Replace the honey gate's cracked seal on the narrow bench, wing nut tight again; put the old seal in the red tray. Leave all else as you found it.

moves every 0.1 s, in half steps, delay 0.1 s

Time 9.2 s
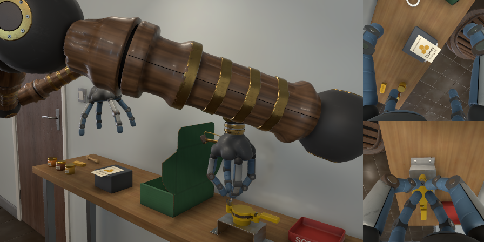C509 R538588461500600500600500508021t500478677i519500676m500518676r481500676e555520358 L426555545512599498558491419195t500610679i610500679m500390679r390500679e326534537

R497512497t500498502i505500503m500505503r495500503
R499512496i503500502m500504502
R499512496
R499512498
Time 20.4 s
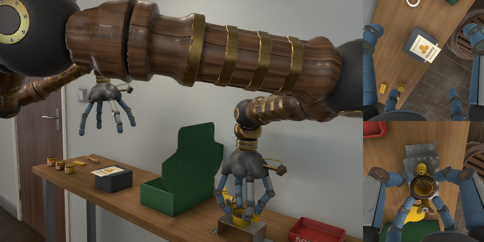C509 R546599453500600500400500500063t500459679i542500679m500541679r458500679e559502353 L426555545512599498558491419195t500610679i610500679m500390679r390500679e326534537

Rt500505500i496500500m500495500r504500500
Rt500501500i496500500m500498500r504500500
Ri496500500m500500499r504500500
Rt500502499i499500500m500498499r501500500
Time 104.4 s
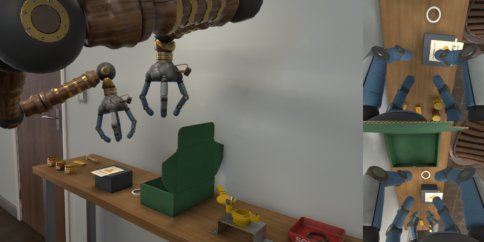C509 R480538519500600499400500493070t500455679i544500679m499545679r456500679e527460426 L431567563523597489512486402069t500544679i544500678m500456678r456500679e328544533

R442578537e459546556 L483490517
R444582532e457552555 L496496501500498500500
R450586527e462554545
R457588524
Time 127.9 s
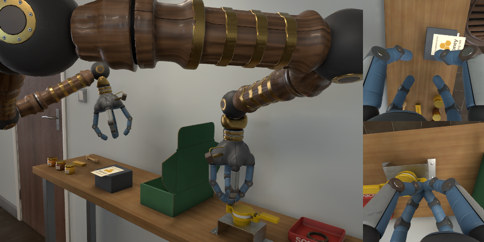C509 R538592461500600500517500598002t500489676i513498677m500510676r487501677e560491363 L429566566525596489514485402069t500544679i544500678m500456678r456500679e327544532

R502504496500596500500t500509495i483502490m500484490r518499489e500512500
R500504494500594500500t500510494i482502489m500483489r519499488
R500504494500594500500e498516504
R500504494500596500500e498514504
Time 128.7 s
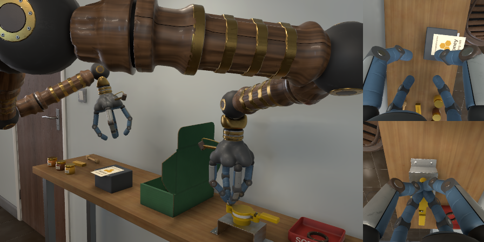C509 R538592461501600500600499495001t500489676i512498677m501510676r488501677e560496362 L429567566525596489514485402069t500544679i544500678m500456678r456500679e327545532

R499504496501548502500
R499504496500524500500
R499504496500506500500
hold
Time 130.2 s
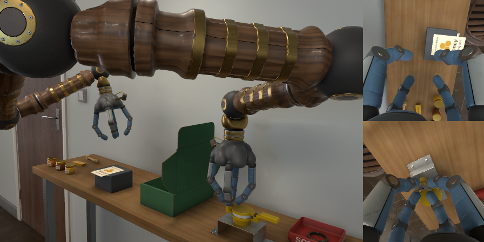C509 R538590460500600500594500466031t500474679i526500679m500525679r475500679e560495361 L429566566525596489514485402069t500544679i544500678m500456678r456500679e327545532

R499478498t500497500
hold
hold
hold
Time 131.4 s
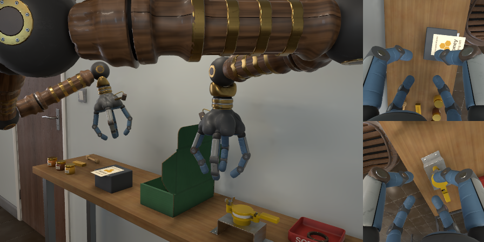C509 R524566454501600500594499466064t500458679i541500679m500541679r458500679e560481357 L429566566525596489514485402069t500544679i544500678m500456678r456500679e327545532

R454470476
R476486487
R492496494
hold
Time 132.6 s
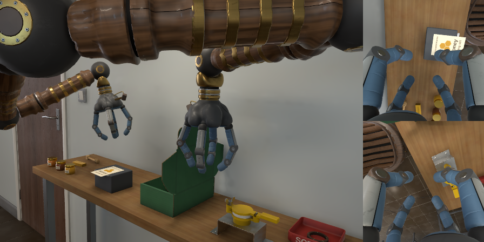C509 R518562451500600500594500466064t500458679i541500679m500541679r458500679e560479356 L429566566525596489514485402069t500544679i544500678m500456678r456500679e327545532

hold
hold
hold
hold
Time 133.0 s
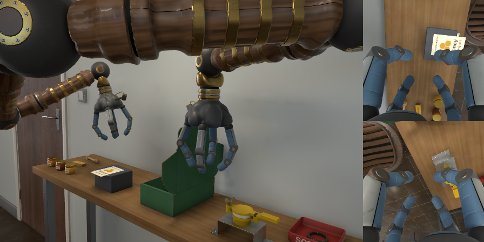C509 R518562451500600500594500466064t500458679i541500679m500541679r458500679e560479356 L429566566525596489514485402069t500544679i544500678m500456678r456500679e327545532

done
